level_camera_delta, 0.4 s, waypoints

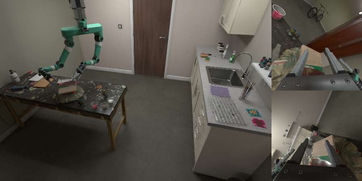R -991 949 1512, 78 34 -52, -50 84 -20, 59. L -762 950 1600, -23 35 -91, -51 -84 -19, 59. Base. Camera 1225, -1 58 81, 100 1 0

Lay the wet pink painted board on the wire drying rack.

R505594496500501500500 L494593490500500500500 B500500500
